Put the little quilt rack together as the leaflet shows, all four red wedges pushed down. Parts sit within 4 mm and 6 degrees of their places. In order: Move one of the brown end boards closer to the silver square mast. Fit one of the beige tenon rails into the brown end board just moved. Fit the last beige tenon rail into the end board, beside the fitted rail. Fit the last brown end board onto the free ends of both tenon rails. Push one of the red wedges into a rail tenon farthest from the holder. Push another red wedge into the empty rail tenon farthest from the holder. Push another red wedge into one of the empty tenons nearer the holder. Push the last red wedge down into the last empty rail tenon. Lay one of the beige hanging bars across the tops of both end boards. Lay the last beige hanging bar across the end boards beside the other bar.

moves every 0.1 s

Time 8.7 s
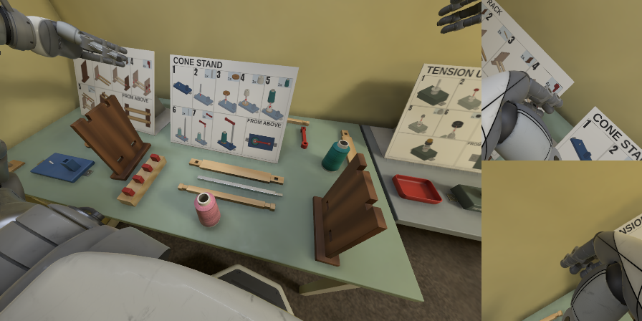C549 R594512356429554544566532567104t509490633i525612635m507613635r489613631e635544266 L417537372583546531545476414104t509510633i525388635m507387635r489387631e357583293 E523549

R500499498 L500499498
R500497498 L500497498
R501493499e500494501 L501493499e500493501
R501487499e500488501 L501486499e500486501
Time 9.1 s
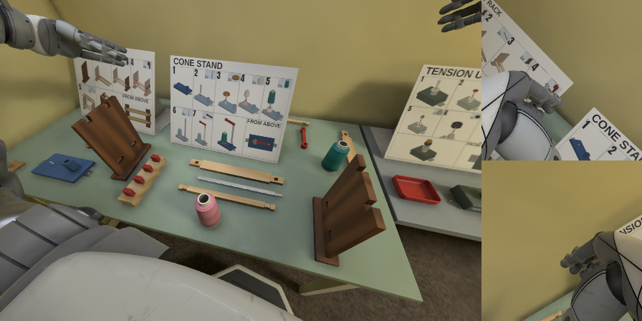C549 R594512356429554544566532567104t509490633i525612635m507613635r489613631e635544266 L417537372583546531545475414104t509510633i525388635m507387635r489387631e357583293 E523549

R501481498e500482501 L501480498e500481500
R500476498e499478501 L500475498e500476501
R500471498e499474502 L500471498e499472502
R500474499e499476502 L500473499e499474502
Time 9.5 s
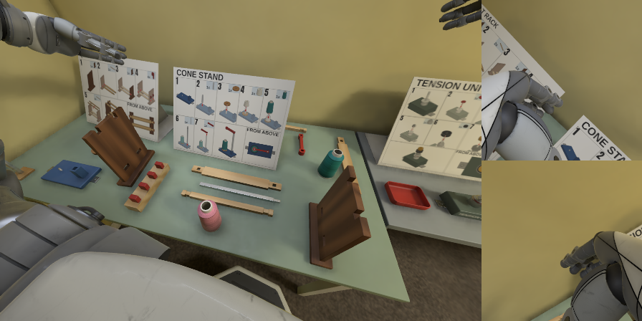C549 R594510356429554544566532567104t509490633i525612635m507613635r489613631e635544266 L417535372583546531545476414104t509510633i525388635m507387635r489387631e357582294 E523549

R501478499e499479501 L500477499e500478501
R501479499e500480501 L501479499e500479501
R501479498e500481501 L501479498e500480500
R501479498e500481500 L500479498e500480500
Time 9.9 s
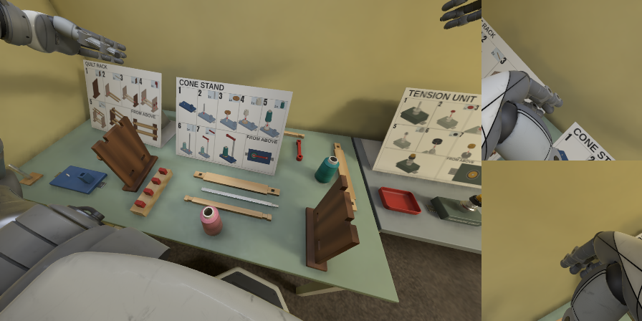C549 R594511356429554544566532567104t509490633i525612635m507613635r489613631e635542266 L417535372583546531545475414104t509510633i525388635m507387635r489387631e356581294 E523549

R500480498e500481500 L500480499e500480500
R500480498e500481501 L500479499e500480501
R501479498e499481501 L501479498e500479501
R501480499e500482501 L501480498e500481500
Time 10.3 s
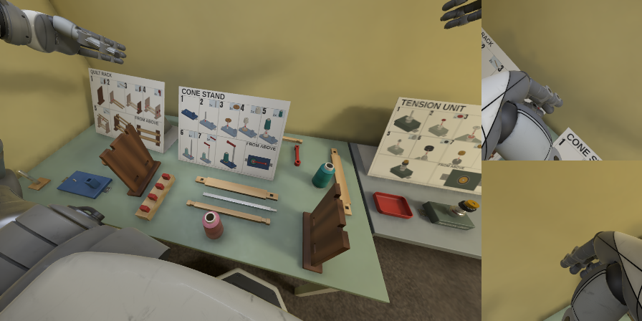C549 R594510356429554544566532567104t509490633i525612635m507613635r489613631e635543266 L417535372583546531545475414104t509510633i525388635m507387635r489387631e356582294 E523549

R501480498e500481501 L500480498e501481500
R500478498e500479501 L500477499e500478501
R500479498e500480501 L501478499e500478501
R501481499e500481500 L501480498e500480500
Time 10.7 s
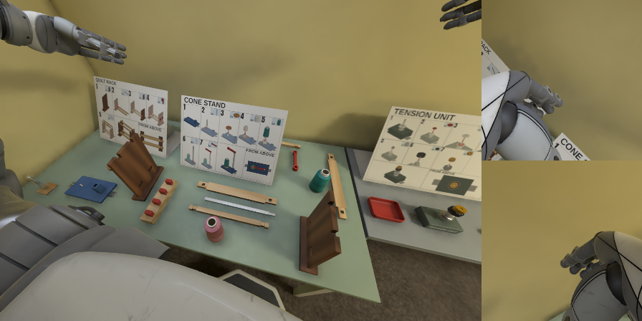C549 R594511356429554544566532567104t509490633i525612635m507613635r489613631e635543266 L417536372583546531545475414104t509510633i525388635m507387635r489387631e357582294 E523549

R501485499e501485500 L500484498e501484498
R501490498e501490500 L500490498e500490497
Le500495499
hold
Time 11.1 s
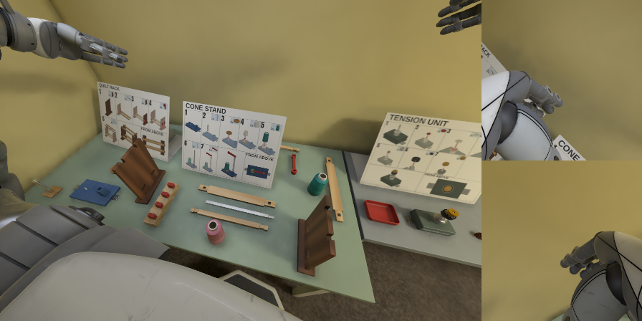C549 R594513356429554544566532567104t509490633i525612635m507613635r489613631e635544265 L417538372583546531545475414104t509510633i525388635m507387635r489387631e357583293 E523549

hold
hold
hold
B499499502
B493495510
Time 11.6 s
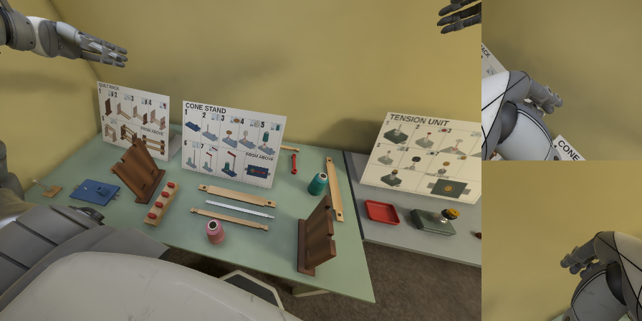C549 R594512356429554544566532567104t509490633i525612635m507613635r489613631e635544265 L417537372583546531545475414104t509510633i525388635m507387635r489387631e357583293 E523549

L501498498 B483487524
B473479538
R500496492 B464473551
B457467561
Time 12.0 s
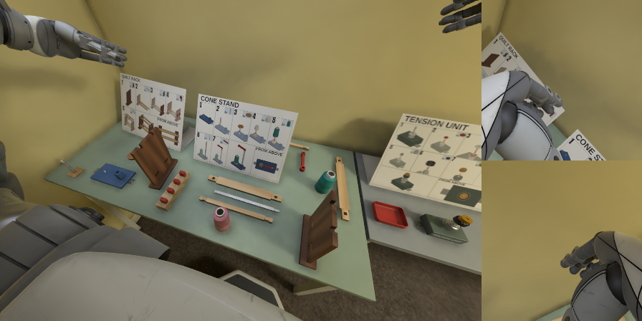C549 R594512355429554544566532567104t509490633i525612635m507613635r489613631e636543264 L417537371583546531545475414104t509510633i525388635m507387635r489387631e357582292 E523549

B453462568
B450459573
B449458575
B450459574
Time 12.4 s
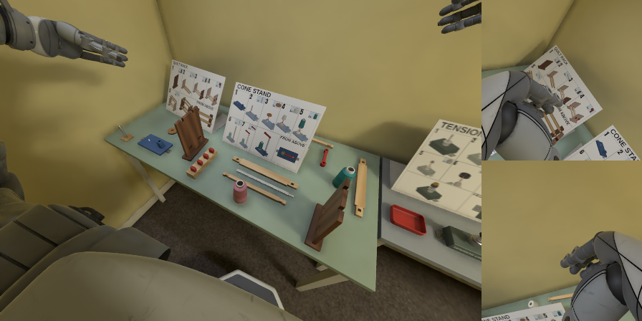C549 R594512356429554544566532567104t509490633i525612635m507613635r489613631e636544265 L417537371583546531545475414104t509510633i525388635m507387635r489387631e357582293 E523549

B452461570
B457466563
B463471553
B472478541
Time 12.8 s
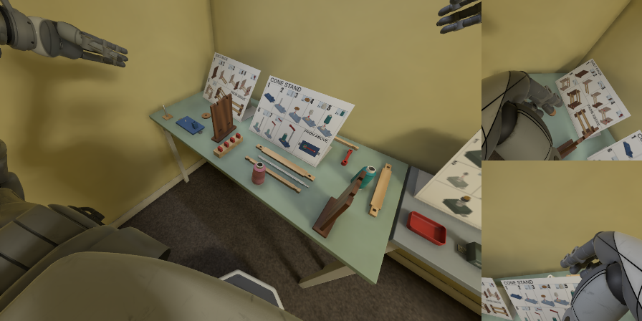C549 R594512357429554544566532567104t509490633i525612635m507613635r489613631e636544267 L417537372583546531545476414104t509510633i525388635m507387635r489387631e357583294 E523549

B481486528
B491494514
hold
hold
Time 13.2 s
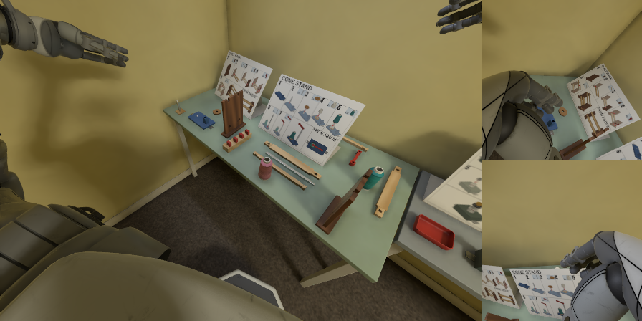C549 R594512357429554544566532567104t509490633i525612635m507613635r489613631e635544267 L417537372583546531546476414104t509510633i525388635m507387635r489387631e357582294 E523549

hold
hold
hold
hold
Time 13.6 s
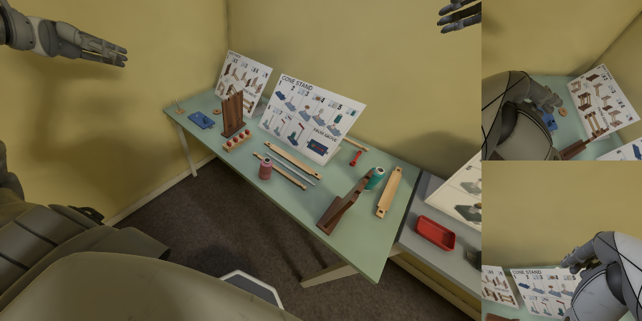C549 R594512356429554544566532567104t509490633i525612635m507613635r489613631e635543265 L417537371583546531545475414104t509510633i525388635m507387635r489387631e357582293 E523549

hold
hold
hold
hold
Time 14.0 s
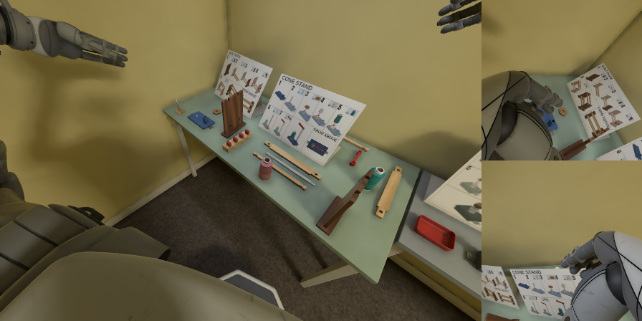C549 R594512356429554544566532567104t509490633i525612635m507613635r489613631e635543265 L417537372583546531545475414104t509510633i525388635m507387635r489387631e357582293 E523549

R495502494495497501500t500502501i500498501m500497500r500497500 L509507499505505499500t500497501i500503501m500503500r500503500
R488505490489495501500t501506501i500494501m500494500r500494500 L518518501510511498500t501494501i500506501m500506500r500506500
R480503491485497500500t501509500i500491500m500491500r500491500 L524528504516516497500t501491500i500509500m500509500r500509500
R475498493484499499500t502510500i500492499m500490500r500490500e487472514 L527533505522520497500t502490500i500510500m500510500r500510500
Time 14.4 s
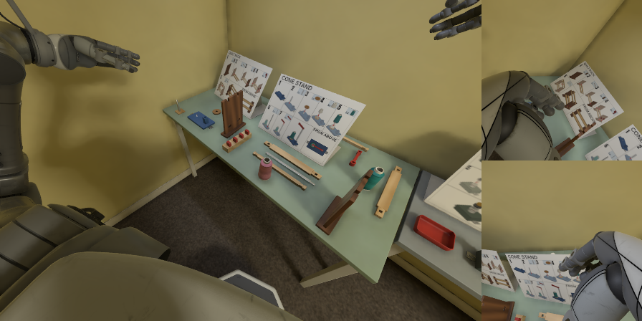C549 R589514354427559534563542565093t510496634i525605637m506607635r489607631e633540269 L423544373588540525533486406093t510503634i525395636m506393635r489393631e361595292 E523549

R474500492484503497500t502510500m500489500r500489500e489471509 L532538505524521497500t502491499i500509499m500511500r500511500
R478507489486506495500t502510500i500495499m500489500r500489500e492473504 L535541505523520499500t502491500i500510500m500511500r500511500
R482514487488508495500t502510500i500493500m500489500r500489500e496480499 L539542505522517501500t502490500i500510500m500511500r500511500
R486519487490509495500t502511500i500490500m500489500r500490500e498482496 L541541505520514502500t502489500i500510500m500511500r500510500
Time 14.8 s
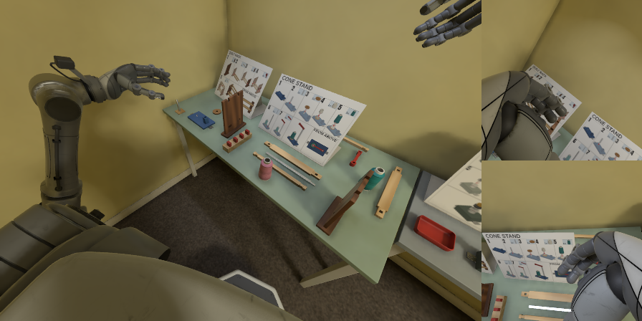C549 R580517350431568526569550553073t512507634i525598635m506594635r489594631e630529270 L436558374593534512507515401071t511493634i525406635m506406635r489405631e377618289 E523549

R489522488491509494500t502511500i500490500m500489500r500490500e500484493 L542540505518512503500t501495500i500506500m500506500r500505500
R490524487493510494500t502510500i500489500m500489500r500489500e501487493 L542539505516510504500t500492500i500504500r500505500
R491524487494510495500t501509500i500489500m500489500r500489500e501489493 L542538506514508504500t500501500i500501500m500501500r500501500
R493524487494510495500t501509500i500489500m500495500r500495500e501489493 L543537505513507505500t500498500i500504500m500504500r500504500
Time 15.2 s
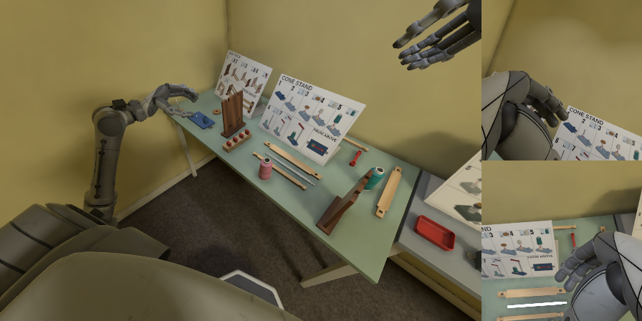C549 R575528345442577527581549534043t514522634i525583635m506578635r489579631e630523267 L456578377593536504488541410053t513483634i525414636m506414635r489414631e390630288 E523549

R496525487495510495500t500502500i500495500m500495500r500495500e500489493 L544536505512506506500t500497500i500503500m500502500
R496525487496510495500t500502500i500495500e500489493 L544535505511505507500t501484498i499509499m500504499
R497525486496509495500i500499500m500499500e500489493 L545534505511504508500t500499500i500501500m500501500
R498525486496509495500t501510498i500494499m500498499e499489495 L545533505510504509500t500502500
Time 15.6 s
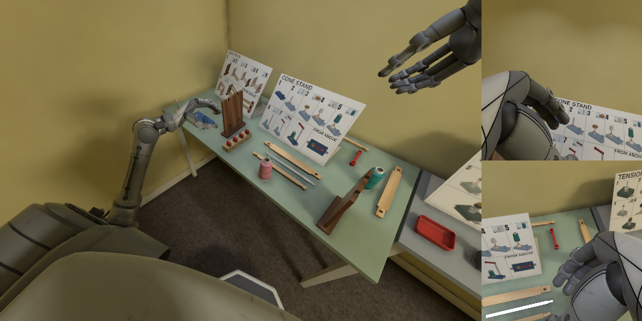C549 R573539340452583530588544518033t514525634i525575635m506574635r489574631e631518263 L474593380589544504476554419039t514475633i524421635m506418635r489417631e401636290 E523549

R499525487497510495500t500501500i500498500m500499500e498489496 L546532504509503510500t499506501
R499526487497511495500t500503500i500498500m500498500e497489497 L547532504508503510500
R499525486497511495500t500508498i500495499m500497499e496490499 L547531504507502510500
R500525486497511495500t500499500i500501500m500501500e496494502 L547530504506502511500
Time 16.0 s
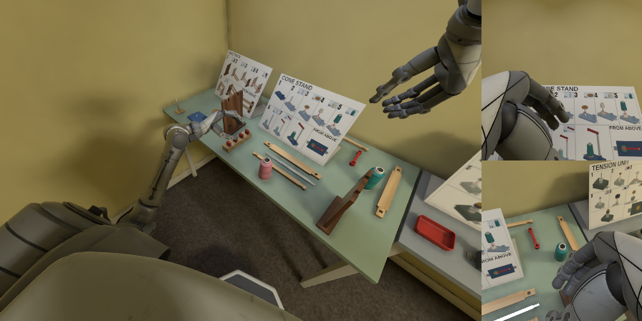C549 R573551335463587533592538502024t515531633i525572635m506572635r489574631e630513261 L494608383583556505465559427047t513481634i525418636m506417635r489417631e412639293 E523549

R501525487498511495500t499496501e495494504 L548528504505501512500
R501525487498511495500e494492504 L549528504504501512500
R501525487498511494500e492490505 L550528503504501513500
R502525486498511494500e491491507 L550527503503501515500
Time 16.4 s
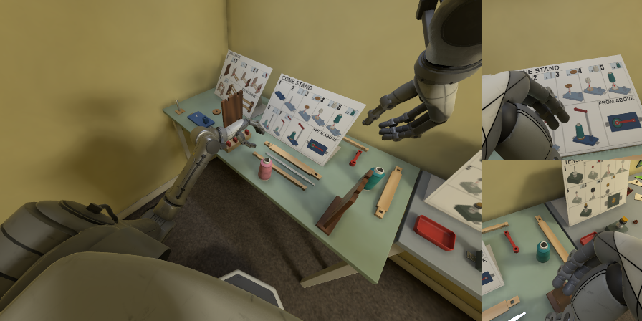C549 R574562330476590536594531486030t515528634i525574635m506574635r489574631e627510262 L514621385572569507453556432047t513481634i525418636m506417635r489417631e425641298 E523549

R502525487498511494500e492495509 L551525503502500516500
R503525487499512494500e492496510 L552524503500500517500
R504525487499512494500e490496511 L553523502499500519500e542489526
R503524487499512494500e490498513 L553522502497500521500e538481533
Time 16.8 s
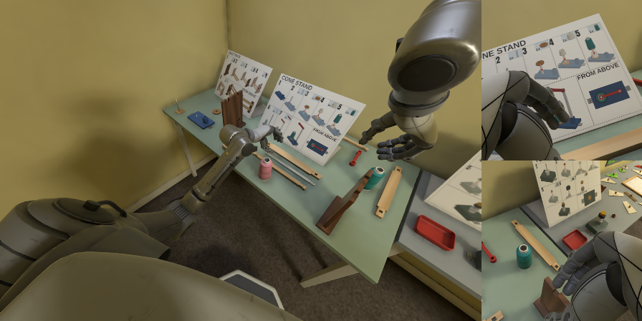C549 R576573325490592538592522469030t515528634i525574635m506574635r489574631e623507266 L536633386552585507439543433047t513481634i525418636m506417635r489417631e443639306 E523549

R503525487498513494500e489499515 L550521502495500523500e536472541
R504525487499513494500e487497516 L545519502493500524500e537465544
R504525488499513493500e484495517 L534517502491500524500e536462542
R504525488499514492500e482498520 L522513501490501522500e529462538
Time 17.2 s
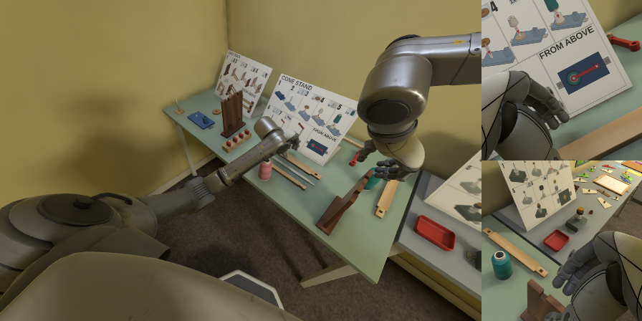C549 R579585320506593537587514452030t515528634i525574635m506574635r489574631e618506272 L553643387520598497429513431047t513481634i525418636m506417635r489417631e458626323 E523549

R503524489499515492500e482504522 L509506501494500514500e516474525
R502523491499515492500e481505524 Le506488510
R501522493500515492500e478505525
R500519495500514492500e480507523
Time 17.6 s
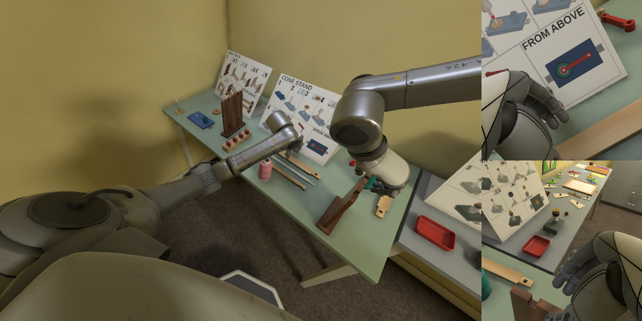C549 R581595316525591533575504434030t515528634i525574635m506574635r489574631e609506281 L555644387508599492428500431047t513481634i525418636m506417635r489417631e461619329 E523549

R499512497500509495500
hold
hold
hold
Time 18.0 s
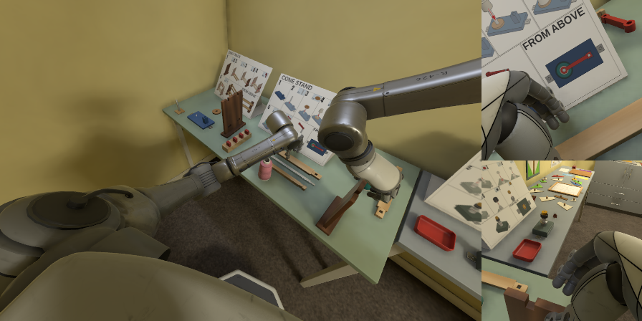C549 R582598316532590531569500428030t515528634i525574635m506574635r489574631e606508285 L555644387508599492428500431047t513481634i525418636m506417635r489417631e461619328 E523549

hold
hold
L499499499
R499499499 L499498499
hold
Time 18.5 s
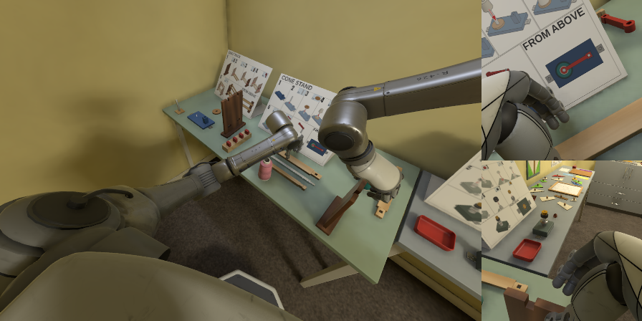C549 R582598316531590531570501428030t515528634i525574635m506574635r489574631e606508285 L555644387508599492428500431047t513481634i525418636m506417635r489417631e461619329 E523549

hold
hold
R500506499 L499507500
R500513499 L499514500t500498500i500502500m500502500r500502500
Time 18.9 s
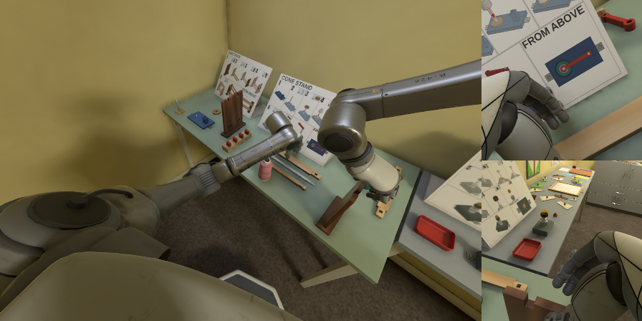C549 R582600316531590531570500428030t515528634i525574635m506574635r489574631e606509285 L555646387508599492428500431047t513481634i525418636m506417635r489417631e461620329 E523549

R499517499 L499518500t501494500i500506500m500505500r500505500
R499517500 L499516499t501491500i500509500m500508500r500508500
R499517499 L500509499t502490500i500510500m500510500r500510500
R499517499t500502500i500499500m500499500r500498500 Lt500501500i500506500m500505500r500505500
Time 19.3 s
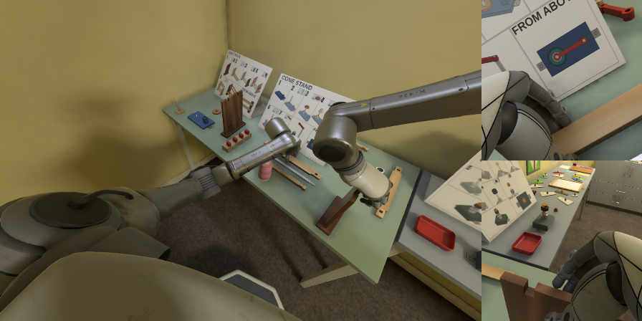C549 R581607316531590531570500428030t515528634i525574635m506574635r489574631e606514288 L555651387508599492428500431033t514475635i525426636m506426636r489426632e461621327 E523549

R500517499t501506500i500496500m500495500r500495500 Lt500499500i500502500m500500499
R500515499r500495500 Lt501486497i499506498m500501499r500502499
R499508499t501505500i500496500m500495500r500495500 L499499499t503472492i499512496m500506498r500504499
R499502499t501504500i500496500m500495500r500495500 Lt504466488i498517494m500509497r500505499
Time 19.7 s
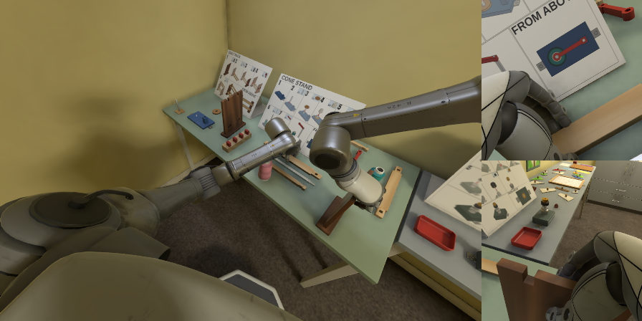C549 R581612316531590531570500428019t516534634i525569635m506568635r489568631e605518291 L555652387508599492428500431031t515473634i525427635m506426635r489426631e461621326 E523549

Rt501504500i500496500m500495500r500495500 Lt503468489
Rt501504500i500496500m500495500r500495500 Lt503468489i498519494m500510497
Rt501504500i500496500m500495500r500495500 Lt503468489
Rt500499500i500496500m500495500r500495500 Lt503468489r500506498
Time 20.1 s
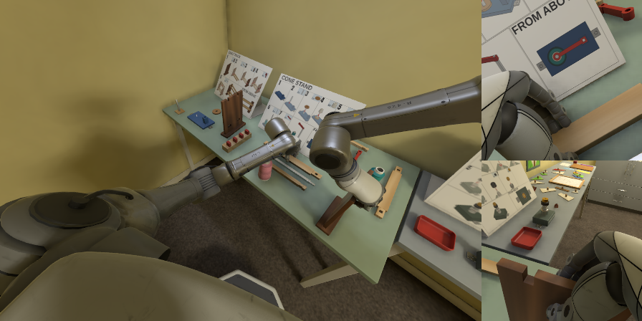C549 R581612316531590531570500428010t516537635i525564635m506563636r489562632e605518291 L555652387508599492428500431030t515473634i525427635m507426635r489426631e461621326 E523549

Ri500496500m500500499r500499500 Lt503469490i499518495m499509497
Ri500496500m500501499 Lt503471490i499517495r500505499
Ri500495500 Lt503471490i498516495m500508497r500504499
Rt501507498i500498499m500498500r500498499 Lt502472491i498515495
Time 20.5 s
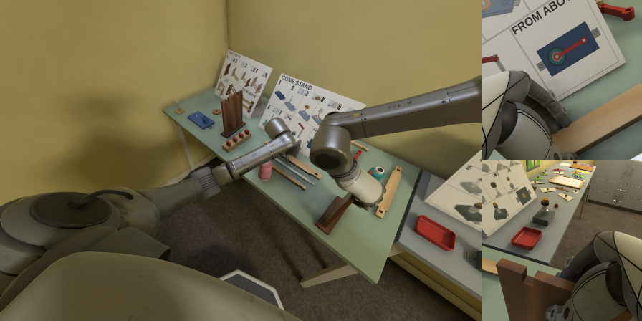C549 R581612316531590531570500428011t516535635i525561636m506563635r489562632e605518291 L555652387508599492428500431030t515473634i525427635m506426635r489427631e461621326 E523549

R499498500t502519494i498492496m500495498r500497499 Lt502474492i498515496
R495489503500500501500t503530488i497486493m500492497r500496498 Lt502474492m499507498
R489480508501499501500t504532486i497483492m499491496r500495498 Lt502474492i499514496
R478482513501498501500t503530487i498482492 Lt502474492
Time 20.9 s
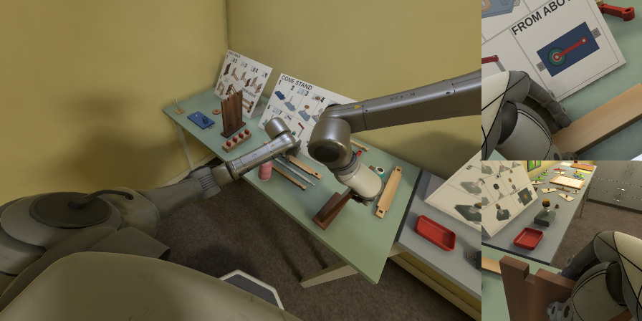C549 R578608318530590532570502429006t517539634i524561635m506561635r489560631e604516290 L555651387508599492428500431030t515473634i525427636m506426635r489427631e461621326 E523549

R467490517501497501500t503530487 Lt502475493
R461497518500496501500t503530487 Lt502475493
R461501515500496500500t503530486m500492496 Lt502475492
R469504510500497499500t503531486e470507518 Lt502475492
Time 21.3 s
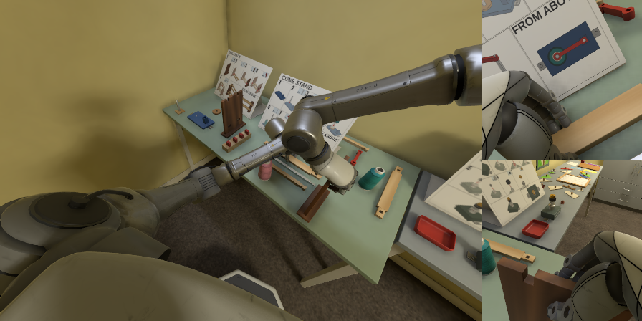C549 R565607325528590533573502432006t517538634i527560635m506561635r489560631e593517297 L555652387508599492428500431030t515473634i525427635m506426635r489427631e461621326 E523549

R479506507500498499500t503530486 Lt502474492
R490504503t503530487 Lt502472491i498516495m500508497
Rt503530486 Lt502471490
Rt503530486 Lt502471490
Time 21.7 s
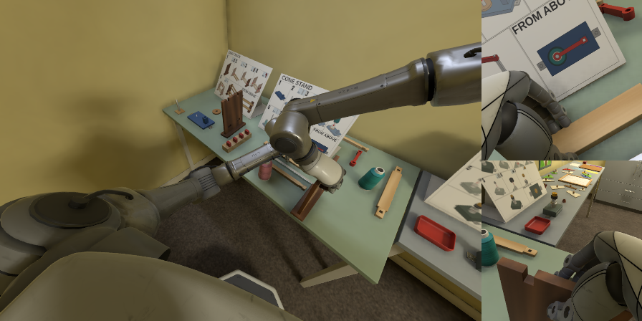C549 R559609327528590533574501433006t517538634i527560635m506561635r489560631e587519301 L555652387508599492428500431030t515473634i525427635m506427635r489427631e461621326 E523549

Rt503530486 Lt502470490
R500498499500499500500t503530487 Lt502470490i499517495m500509497
Rt503530487 Lt502470490
R500500499t503530487 Lt502470490
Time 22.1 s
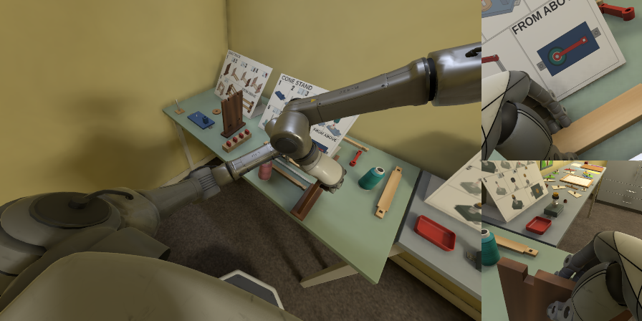C549 R560609327528590533575501434006t517538634i527560635m506561635r489560631e587519301 L555652387508599492428500431030t515473634i525427635m506427635r489427631e461621326 E523549

R500504500t503530487 Lt502471490i498516495
R500507500499500499500t501516495i497491497m500496498r500498499 Lt502471491m500508497
R500507499t500501500i500499500m500499500r500499500 Lt502472491
R499504499t500499500i500501500m500501500r500501500 Lt502472491
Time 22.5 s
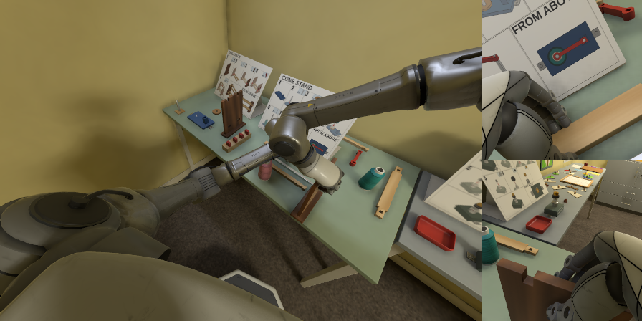C549 R560612327529590532575500434008t516537634i526561635m506561635r489561631e587521302 L555652387508599492428500431030t515473634i525427635m507427635r489427631e461621326 E523549

Lt502472491i499515495
Rt500500499i500501499m500501499r500502500 Lt502473492i499515496
Ri500501500m500501500 Lt502473492
Rt499496500i501505500m500505500r500505500 L500499499t502473492
Rt499494500i500510500m500508500r500509500 Lt502473492
